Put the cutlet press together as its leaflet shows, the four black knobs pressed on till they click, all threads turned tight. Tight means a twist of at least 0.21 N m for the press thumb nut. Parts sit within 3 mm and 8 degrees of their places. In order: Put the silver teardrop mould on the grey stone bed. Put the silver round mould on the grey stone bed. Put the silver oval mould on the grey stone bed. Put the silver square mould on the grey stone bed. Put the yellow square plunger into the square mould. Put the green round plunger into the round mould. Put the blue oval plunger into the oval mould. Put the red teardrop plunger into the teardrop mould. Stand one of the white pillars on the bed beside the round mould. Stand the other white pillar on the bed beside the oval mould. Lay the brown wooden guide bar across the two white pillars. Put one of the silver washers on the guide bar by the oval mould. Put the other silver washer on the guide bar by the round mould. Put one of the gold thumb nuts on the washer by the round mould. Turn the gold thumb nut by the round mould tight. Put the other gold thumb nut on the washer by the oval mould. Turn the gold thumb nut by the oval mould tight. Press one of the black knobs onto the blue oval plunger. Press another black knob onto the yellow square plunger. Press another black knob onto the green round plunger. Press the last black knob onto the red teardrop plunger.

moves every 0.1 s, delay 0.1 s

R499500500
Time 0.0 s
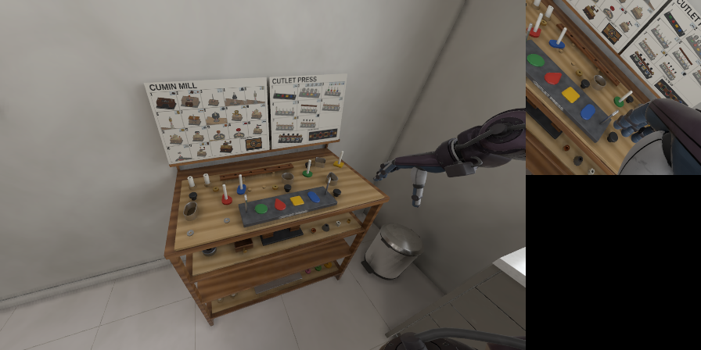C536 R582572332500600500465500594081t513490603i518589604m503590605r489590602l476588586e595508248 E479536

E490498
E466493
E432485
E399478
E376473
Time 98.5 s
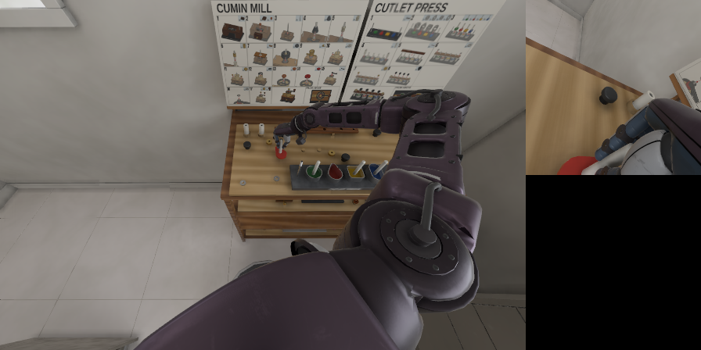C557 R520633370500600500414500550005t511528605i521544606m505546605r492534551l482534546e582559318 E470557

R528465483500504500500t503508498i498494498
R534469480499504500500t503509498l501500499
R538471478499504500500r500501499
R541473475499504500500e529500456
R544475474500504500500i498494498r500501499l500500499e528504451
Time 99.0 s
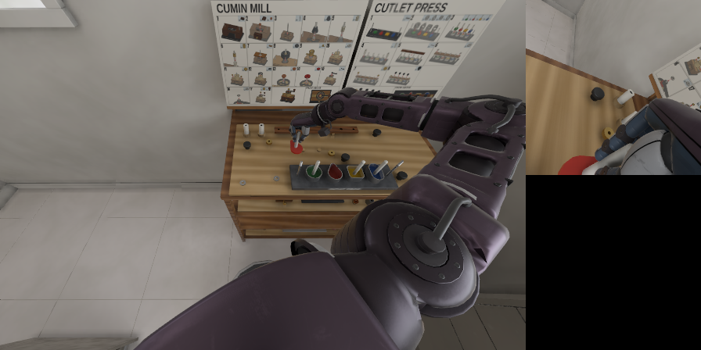C557 R534617362500600500417500556004t512528605i521543606m505546604r492535550l482534545e596555303 E470557

R547478473500505500500e525507450
R548483472499505500500
R549494472499505500500
R547506473499505500500
R538524479499505500500e507507466
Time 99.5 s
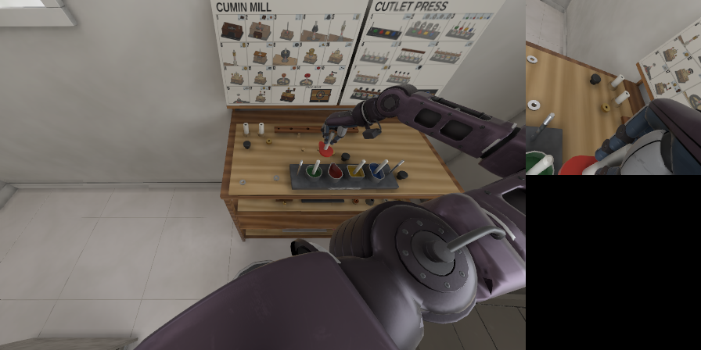C557 R559607348499600500422499563004t512528605i521544606m505546604r492535549l482534544e609556274 E470557

R526537485
R514540492t504509497m500498500
R506533496500501499500
R501519499
hold
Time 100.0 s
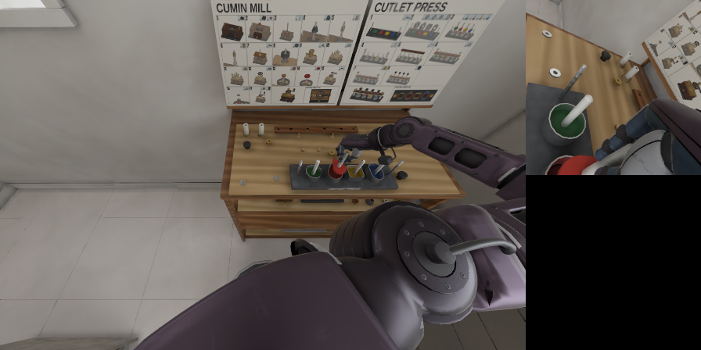C557 R569623343500600500425500566004t512528605i521544606m505545605r492535549l482534544e610559270 E470557

hold
Rt502507498m501500500
Rl500500501
Rr500500501
R498500501t503508498i498495498
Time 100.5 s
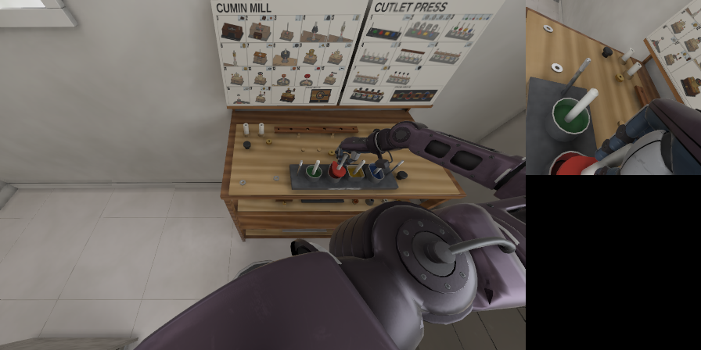C557 R570624343500600500425500566005t512527605i521543606m506546605r492535549l482534545e610559270 E470557

hold
R498500501
hold
hold
hold
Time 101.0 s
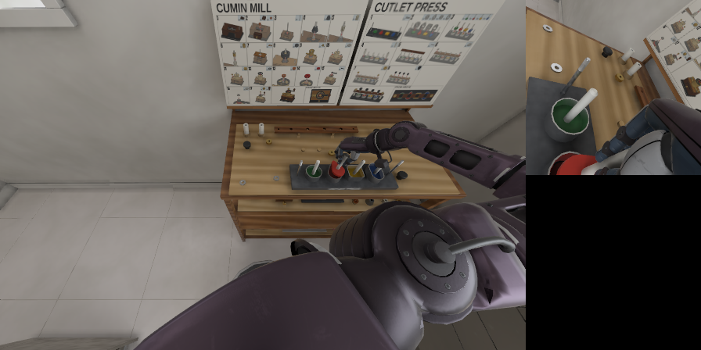C557 R569624343500600500425500566005t512527605i520542606m506546605r492535550l482534545e610559270 E470557

R498500501500503500500
R497500501500506499500
R497501500499508499500
R497501500499508499500
R497501501499508499500
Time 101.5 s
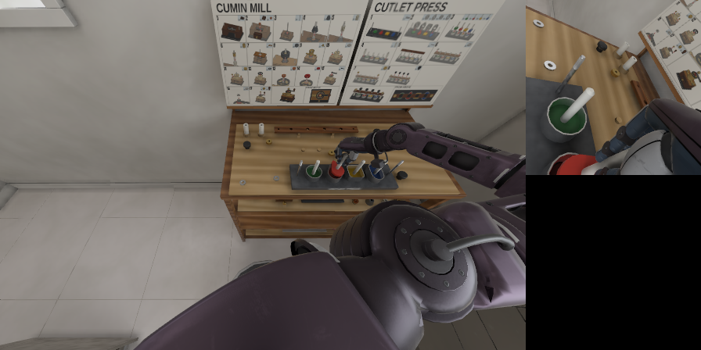C557 R569625343501600499430501572005t512527605i520542606m506546605r492535550l482534545e610558271 E470557

R497501501499508499500
R497501501499508499500i500497499m499499499r500499500
R497501501499508499500
R497501500499508499500
R498501500499508499500
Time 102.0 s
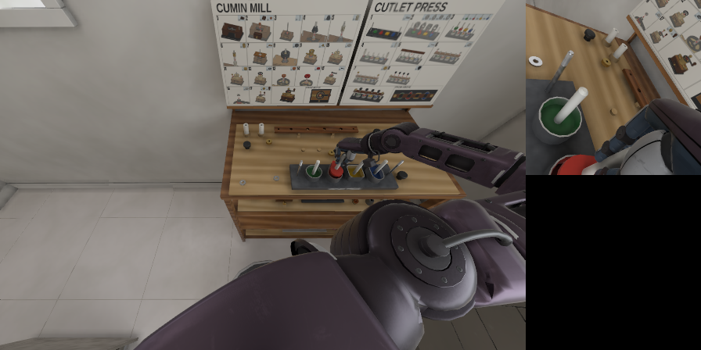C557 R568625344502600497442504581004t512527605i521542605m505546605r492535550l482534545e609556272 E470557

hold
R499501500
R498506500
R498512500
R498517500
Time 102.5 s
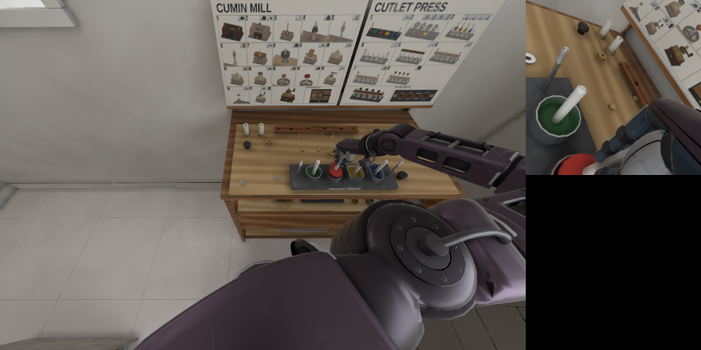C557 R568628344502600496446504584004t512527605i521542605m505546605r492534550l482534545e609556273 E470557

R499519499e498505507
R499513499
hold
hold
hold
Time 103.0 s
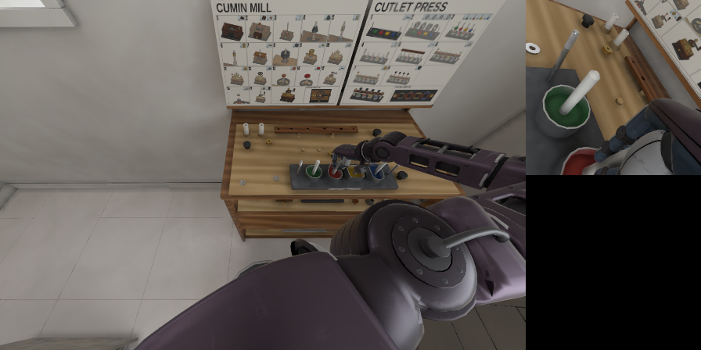C557 R568633344502600496446504584004t512527605i521542606m505546605r492534550l482534545e609557275 E470557

Rt501504499i499499500
Rt500499500i500501500m500499500
Rt500498500i500502501m500502500
Rt500496500i500503500m500505500
Rt500490500i499513500m500512500r500500501l500500501
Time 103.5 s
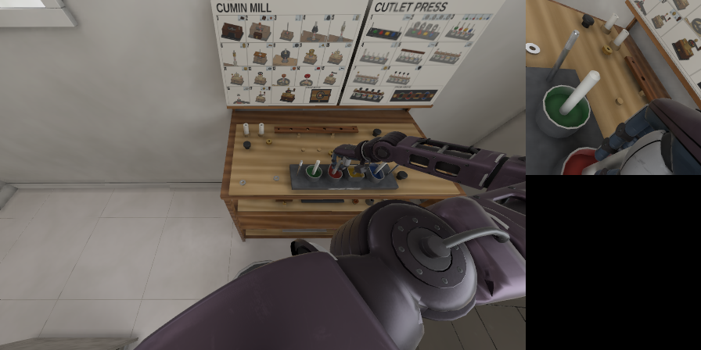C557 R568633344502600496446504584008t512525605i521544606m505547605r492534550l482534545e609557275 E470557

Rt501481499i501528499m500522500r500500502l501499502
Rt501487499i500522499m500518500l501499503
Ri499514499r500500502l501499503
Rr500500502
hold
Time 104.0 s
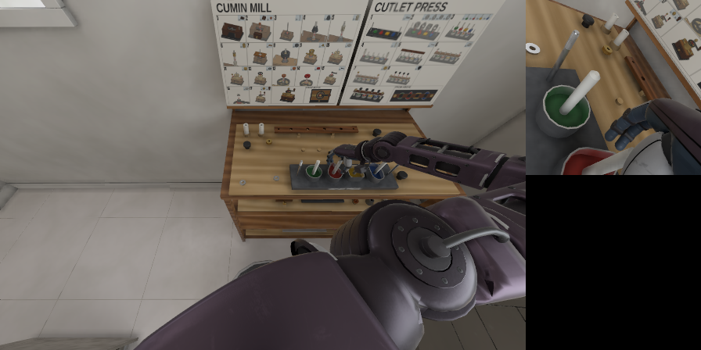C557 R568633344502600496446504584046t513510604i520569605m505569605r492534553l482533549e609557275 E470557

Rr500500502l500500501
hold
R499494500
R499484500r500499501
R497471501
R494459503500501500500
R483459510
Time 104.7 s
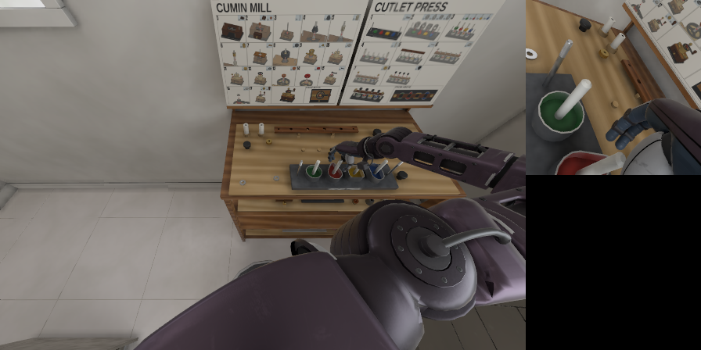C557 R568625344502600496446504584047t513510604i520569605m505569605r492534556l482533550e609556272 E470557

R469471521500502500500e494501525
R456487530500503500500e489501543
R452498535500504500500e483501551
R450503534501504501500
R450505533501504501500
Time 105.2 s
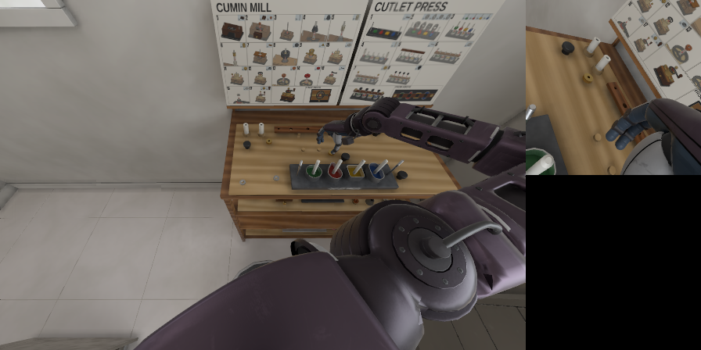C557 R551616356502600496450504586047t513510604i520569605m505569605r492533556l482533550e604556290 E470557

R450505532501504500500
R451506533501503500500
R452506533502503500500
R452506533502504501500
R451506533501504501500
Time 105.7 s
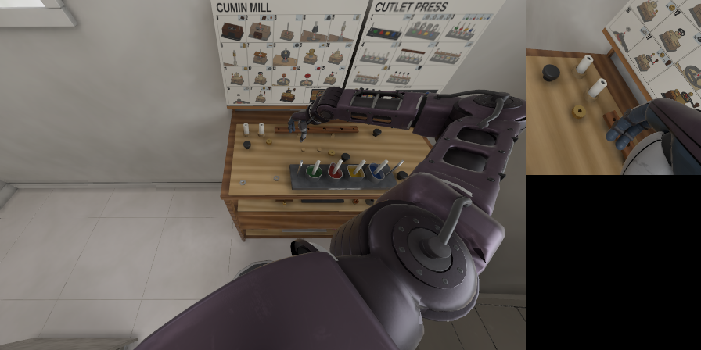C557 R528619372501600497455503589047t513510604i520569605m505569605r492533556l482533550e586554314 E470557

R452506532501504500500
R452506532501503500500e451501532
R452506532502503500500e449502528
R452506533502504500500e446504524
R452507533502504500500e443510520
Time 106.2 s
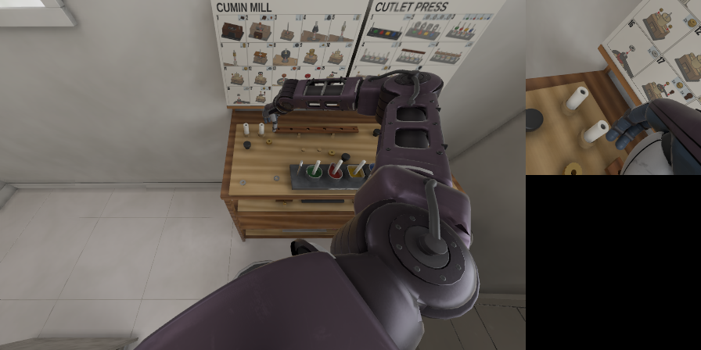C557 R505621388501600498460502592047t513510604i520569605m505569605r492533556l482533550e562555330 E470557

R453510532501504501500e441512515
R456515530501503501500e439518510
R464519524502503500500e444520505
R476521516e458521500
R489518508e475515498
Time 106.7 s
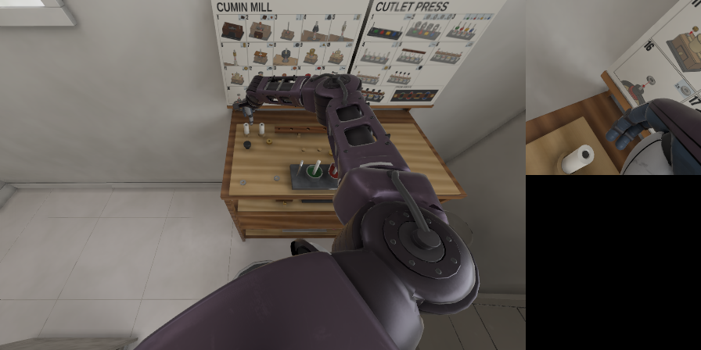C557 R484628403500600499466501594047t513510604i520569605m505569605r492533556l482533550e535564334 E470557

R497510503
hold
hold
hold
hold
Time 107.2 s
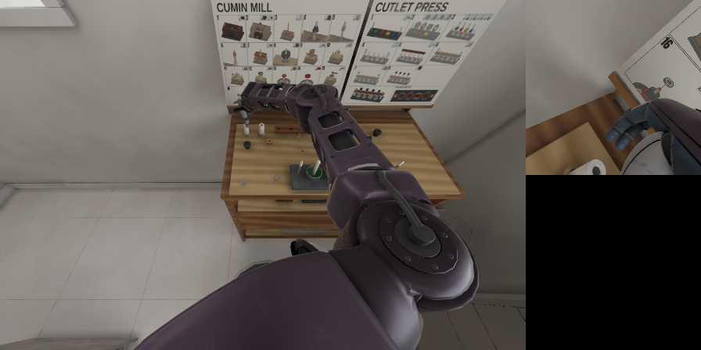C557 R482632404500600500466500594047t513510604i520569605m505569605r492533556l482533550e532566334 E470557

hold
R501499498
R501499497
hold
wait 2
R501507498t500506500i500495500m500496500
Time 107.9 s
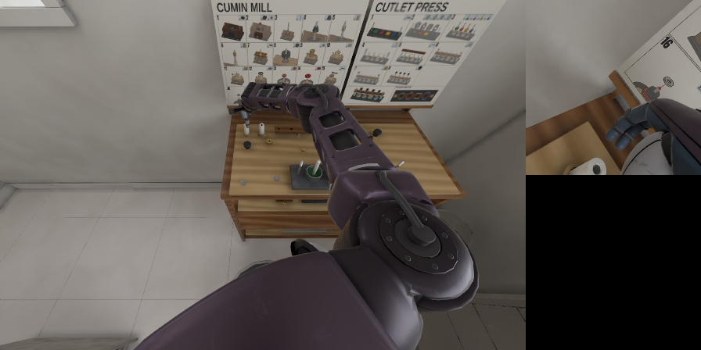C557 R483632404500600500466500594047t513510604i520569605m505569605r492533556l482533550e532565334 E470557

R501515498
R501520498i500495500m500495500
R500519498t500504500i500495500m500496500
R500512498i500495500m500496500
Rt500503500i500495500m500496500
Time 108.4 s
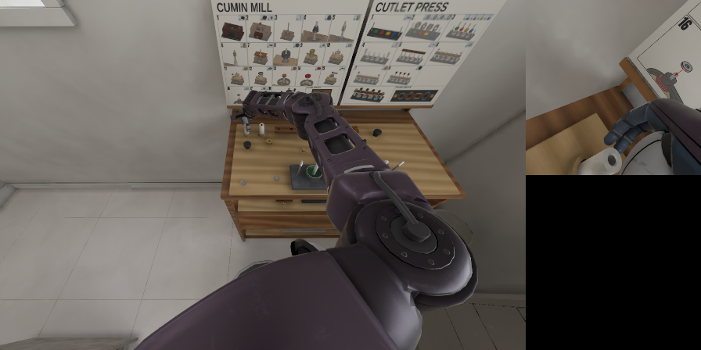C557 R483640404500600500466500594033t513516604i520561605m505563605r492533556l482533550e530571333 E470557

Rt500503500i500495500m500496500
Ri500495500m500496500
Rt500503500i500495500m500496500
Rt500503500i500495500m500496500
Rt500503500i500495500m500496500
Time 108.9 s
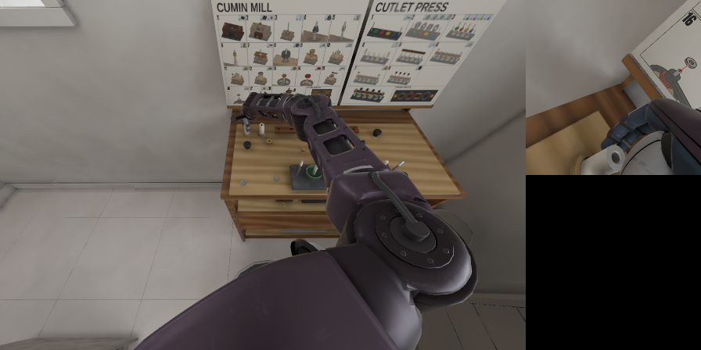C557 R483640404500600500466500594023t513520604i520554605m505557605r492533556l482533550e530571333 E470557

Rt500503500i500495500m501496500
Rt500498500i500495500m501496500
Ri500500499m500496500
Ri500501499m500496500
R500494498m500496500
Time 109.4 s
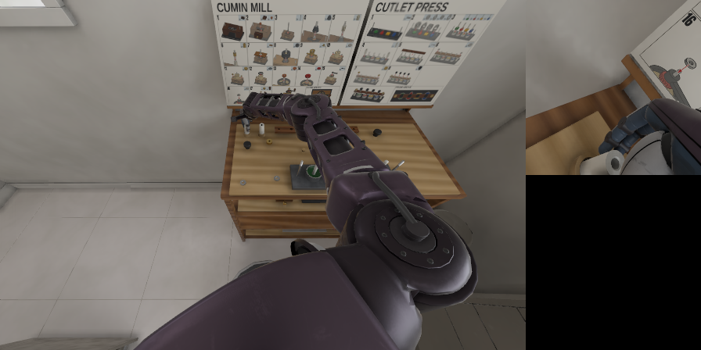C557 R483640404500600500466500594019t513519604i520551605m505551605r492533556l482533550e530571333 E470557

R500484498m500495500
R502474495t500504500m500499499
R507469489500497501500t500508499i499498500m500499499r500500498l500500499
R515468481500494500500t500507499m500500499l500500498
R523471473500491500500t500506499m500498499r500500497e549474498
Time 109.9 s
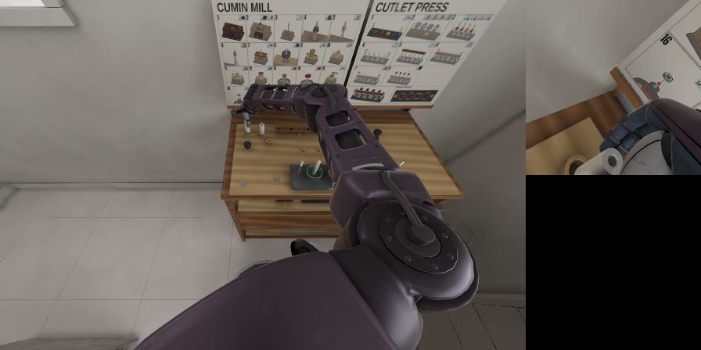C557 R486629400500600500462500593017t513521604i519552605m506550605r492533554l482533549e541563334 E470557

R529475465500489500500t500506499i500497499m499496498l501500498
R533478460499488500500t500507499i500496499m499495498r500500498l501501498
R534481458499487500500t500508499r500500498
R535482457499486500500t500509498i499496499m500495498r500500498l500500498
R536482456499485500500t500510498r500500498l500500498
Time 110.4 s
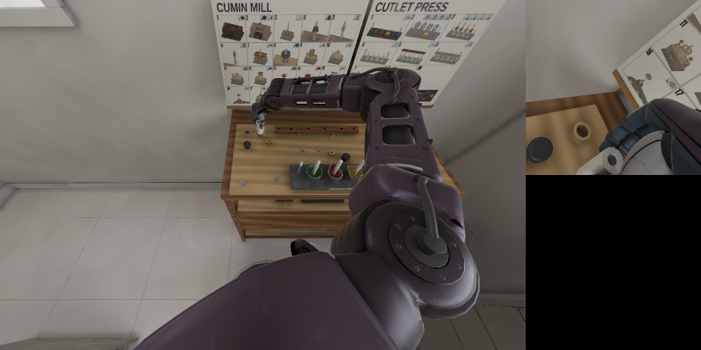C557 R501619383500600501445499583016t513522604i520551605m505549605r492533551l483534546e568555327 E470557

R536482455499485500500t500512497i499493498m500493498r500500498
R536482456499486500500r500500498l500500498
R536483456499486500500r500501498l500501498
R536483456499486500500
R535483456499486499500
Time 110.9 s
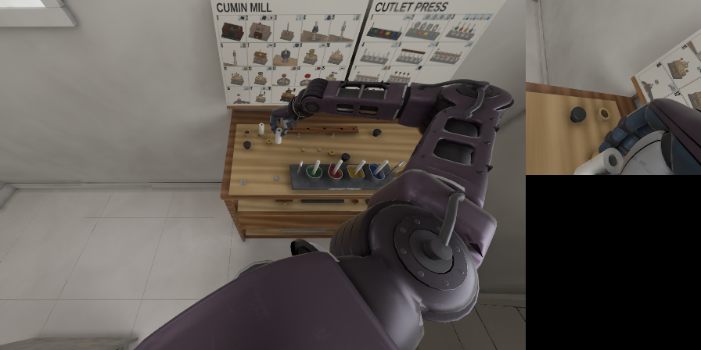C557 R519610362499600501427499568015t513522604i520550605m505549606r492534548l482534543e591553310 E470557

R535486457499486499500
R535491458499485500500m500493497r499501499l500501500e530508451
R530500464499487500500
R520509474499491500500
R510512486
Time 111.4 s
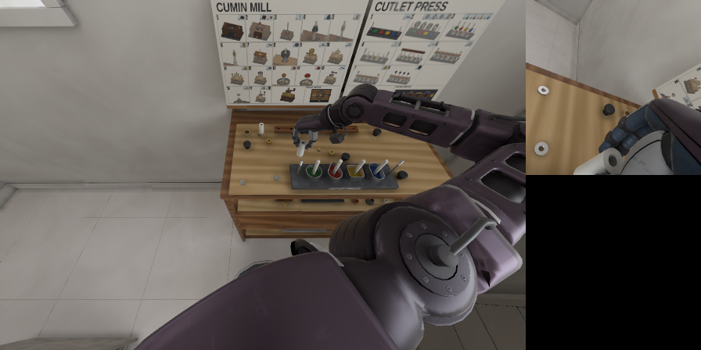C557 R534608344499600501414499552015t513522605i520550605m506549606r491535547l482535543e604556290 E470557

R503508495499498500500t501510497i499496498m499494497r500501499
R500503499t500509498i499496499m499495498
Rr500501500
hold
hold
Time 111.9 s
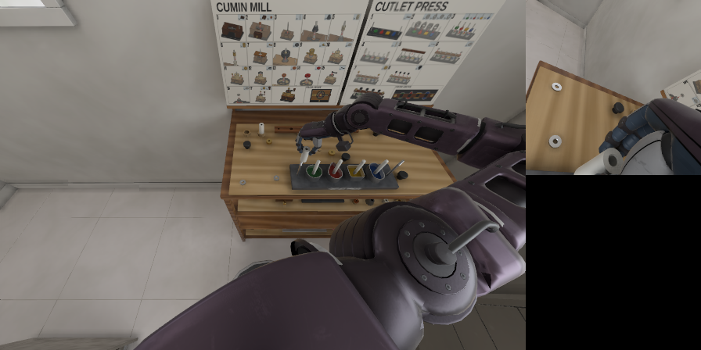C557 R535610343499600500414500550015t513522604i520550605m505549606r491536547l482535543e604556289 E470557

hold
R498500500
hold
R498500500
hold
R499500500
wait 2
R498500500499500500500
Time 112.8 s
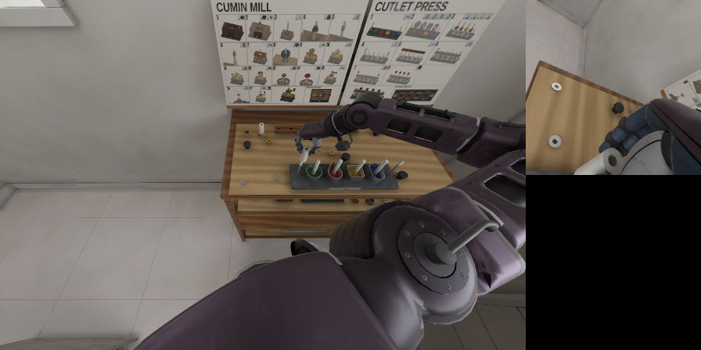C557 R535610343499600500414500550015t513522604i520550605m505549606r491536547l482535543e604556289 E470557

R498500501498500501500
R498500502497500501500
R498500502497500501500
R498500501498500501500
R498501500
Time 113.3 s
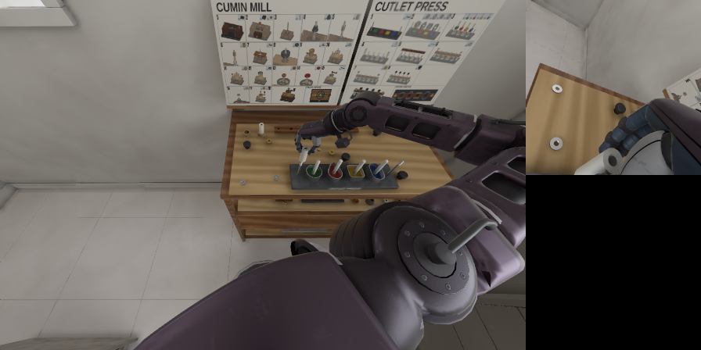C557 R535610344498600496414500550015t513522604i520550605m505549606r491536547l482535543e604556290 E470557

R499505499
R499510499
R499518500
R499523500
R499528499
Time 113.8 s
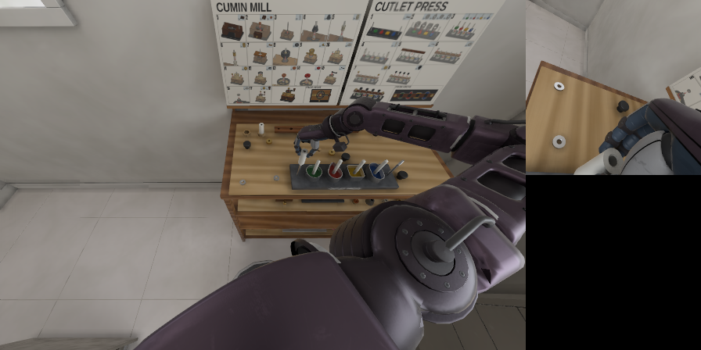C557 R534617344497600495414500550015t513522604i520550605m505549606r491536547l482535543e603556292 E470557

R499529499
R499531499
R499530500
R499527500
R499523500t501509498
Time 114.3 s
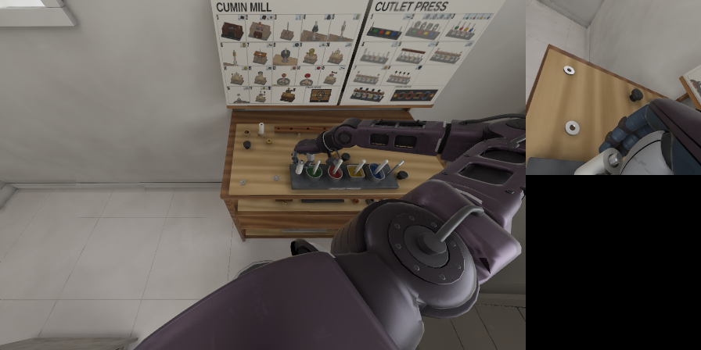C557 R534630344497600495414500550015t513521604i520550605m505549606r491536547l482535543e601556296 E470557

R499515499
hold
Rt500509498
Rt500510497
Rt500512497i499495498m500494497
Rt500506499i500497499m500497499
Rt500500501i500500501m500500501
Rt500498500i500502500m500502500
Rt500496500i500504500m500504500
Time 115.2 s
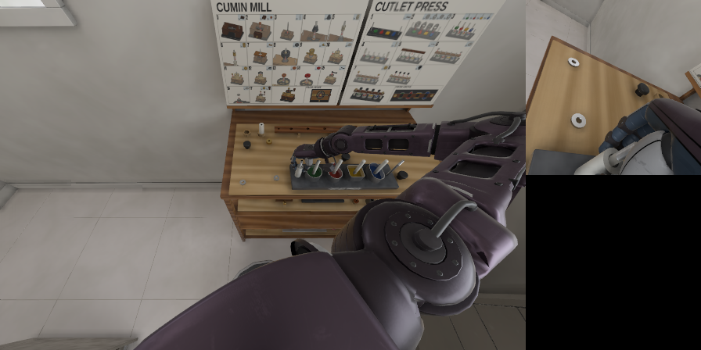C557 R535635344497600496414500550018t513520605i520551606m505549606r491536547l482535543e599556299 E470557

Rt500490499i500513499m500515499r500500501l500500501
Rt500485499i500518499m500521499r500499504l500498504
Rt500492500i500514500m500516500r500499503l500499503
Rt500498500m500507500r500498505l501498504
Rr500500503l501499503
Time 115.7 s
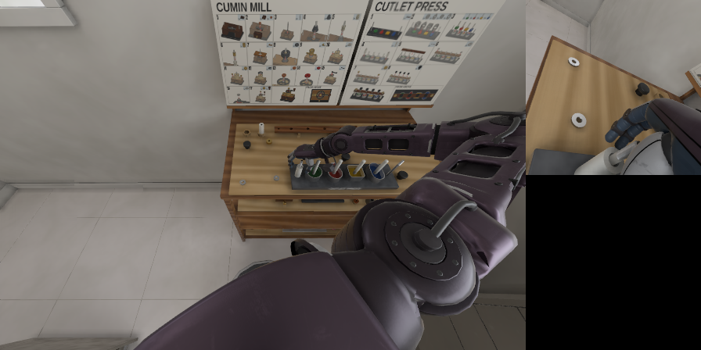C557 R535635344497600496414500550048t513508604i520568605m505569606r491535551l482534546e599556299 E470557

hold
R498493500r500500502
R498482500l500500502
R498467501500501500500
R497453503500502500500r500500501l500500501
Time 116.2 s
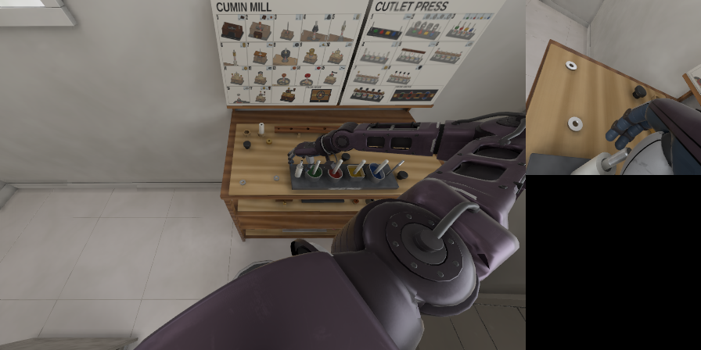C557 R534629344497600496414500551046t513510604i520569605m505569606r492534554l482533550e601556296 E470557

R492447511500506500500
R485449522500511499500
R479461532500516499500
R476477539501519499500
R474491543501521500500
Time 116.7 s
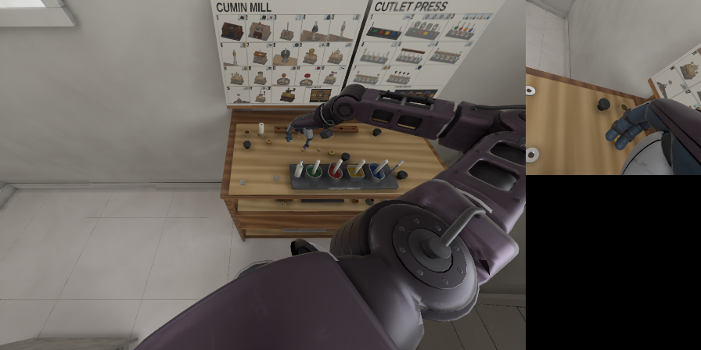C557 R528608356497600496426501567046t513510604i520569605m505569606r492534555l482533550e598554301 E470557

R474502543501522499500
R474509543501522499500
R474515543502522499500
R474518543502521499500
R474520542502522499500
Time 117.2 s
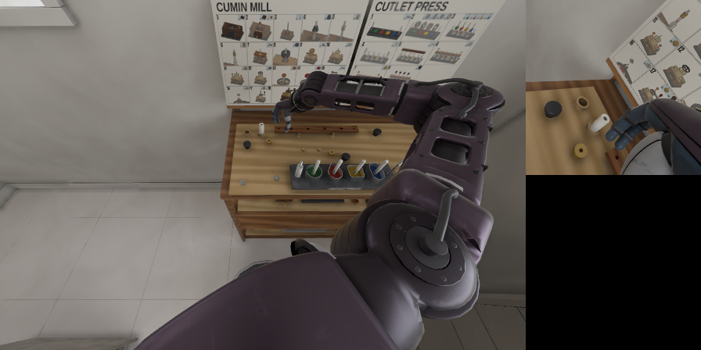C557 R516612377497600498454501589046t513510604i520569605m505569606r492534555l482533550e581554319 E470557

R474521542501522499500
R474522542501522499500e445494530
R475524542501521498500
R476526542502520498500
R480531533501517498500
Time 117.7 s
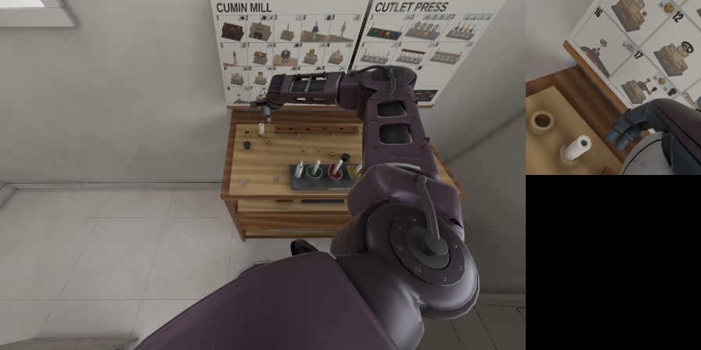C557 R504623398499600499489501599046t513510604i520569605m505569606r492534555l482533550e555557332 E470557

R487531522501512499500
R494523510501506499500
R499513502
hold
R500500499501500500500
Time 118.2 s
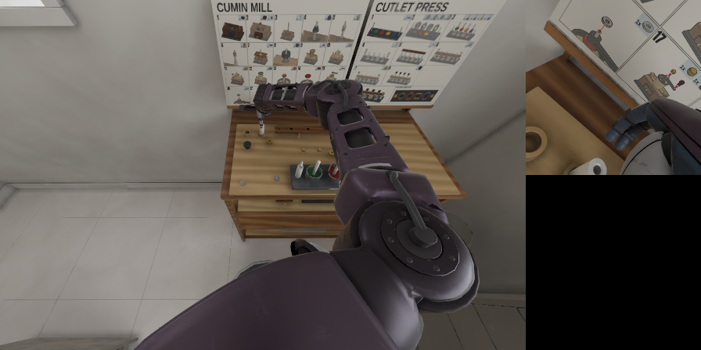C557 R500633404500600500500500600046t513510604i520569605m505569606r492534555l482533550e543563334 E470557

hold
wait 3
R500499498
R501499497
hold
hold
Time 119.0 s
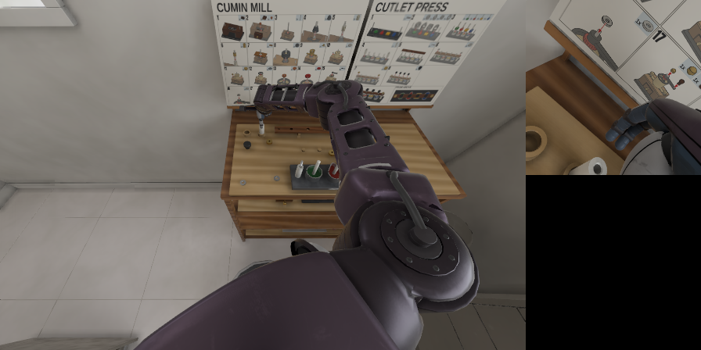C557 R500633404500600500500500600046t513510604i520569605m505569606r492534555l482533550e543563334 E470557

hold
R500506499t500505500i500495500m500495500
R500514499
R500520498t500505500i500495500m500495500
R500519498t500504500i500495500m500494500
R501512498t500504500i500495500m500494500
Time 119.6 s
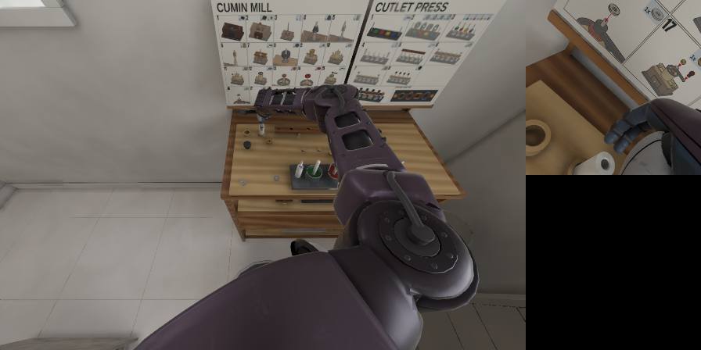C557 R500638404500600500500500600036t513515604i520564605m505564606r492534555l482533550e541567333 E470557

Rt500504500i500495500m500494500
Rt500504500i500495500m500494500
Rt500504500i500495500m500494500
R499499499t500504500i500495500m500494500
Rt500504500i500495500m500494500
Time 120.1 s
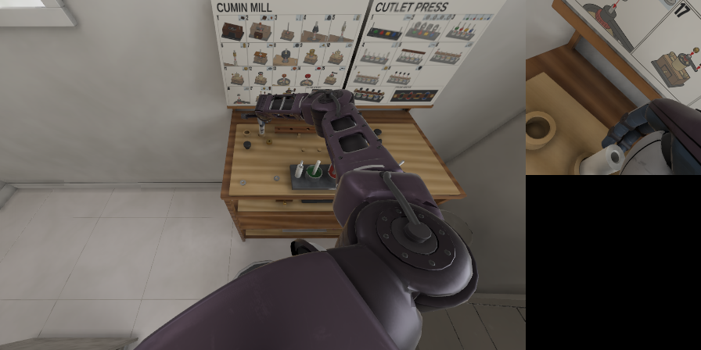C557 R501640404500600500500500600022t513520604i520556605m505554606r492534555l482533550e541568333 E470557

Rt500504500i500495500m500494500
Rt499502500i500494500m500494500
Ri500498500m500498499
Rt500508498i499497499m500498498r500500499l500500499
Rt501513496i499496498m500496497r500500498l501500498
